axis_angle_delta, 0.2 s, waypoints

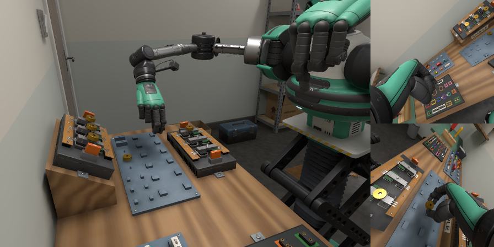R 556 -162 97, 4 -4 -100, 1 100 -4, 18, tips 14 31 124, 24 65 125, 6 63 124, -10 43 56, -22 42 50. L 431 243 306, 0 0 -100, -100 1 0, 0, tips 21 -44 81, 17 -48 125, 6 -43 74, -10 -40 66, -22 -38 60. Base. Camera 736 500 387, -36 -85 -38, -92 39 0

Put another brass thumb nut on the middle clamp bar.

right position: -3.2 1.1 -0.1; rotation: 0.06 0.07 1.00 28.6; gripper: 0.3; thumb: 0.2 1.5 -0.4; index: -0.2 -1.0 -0.3; middle: 0.0 -0.5 -0.2; ring: 0.0 -0.1 0.0; little: 0.0 0.0 0.0
left position: 0.0 0.0 0.0; thumb: 0.0 0.0 0.0; index: 0.0 0.0 0.0; middle: 0.0 0.0 0.0; ring: 0.0 0.0 0.0; little: 0.0 0.0 0.0
base: 0.0 0.0 0.0
